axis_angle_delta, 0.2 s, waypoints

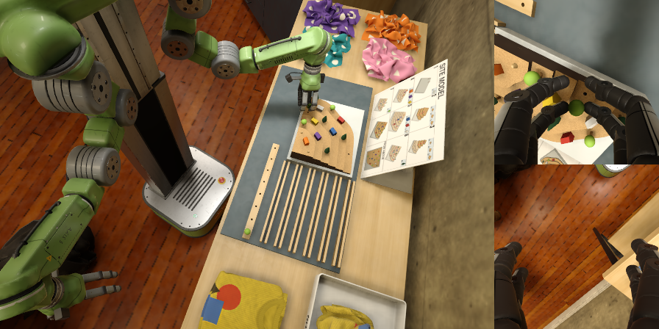R 268 -549 222, 0 0 -100, 54 84 0, 126, tips 18 -74 147, 18 74 147, -18 74 147, -18 -74 147. L 429 359 110, 17 -23 -96, -56 78 -29, 17, tips 19 17 146, 18 -17 146, -18 -17 146, -18 17 147. Base. Camera 608 -349 1028, -22 37 -90, 84 55 1

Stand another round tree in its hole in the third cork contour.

right position: 0.0 -0.1 0.0
left position: -0.2 0.2 -0.6; rotation: 0.81 0.57 -0.12 0.4; gripper: 1.7; index: 0.0 0.0 0.0; middle: 0.0 0.2 0.0; ring: 0.0 -0.4 -0.1
base: 0.0 0.0 0.0
